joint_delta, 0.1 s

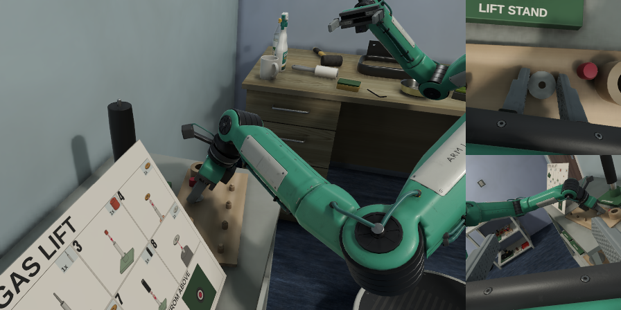R joints 42 28 -24 109 -63 70 -26, 518 -53 348, -17 98 -7, 94 14 -31, 110. L joints 21 58 -26 102 -141 76 51, 602 497 24, 43 21 -88, 43 -90 0, 32. Torso joints 606. Camera 99 1016 549, 53 -69 -50, -78 -63 4

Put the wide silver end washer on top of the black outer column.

R501500500500500500500500 L502498497498498503499496
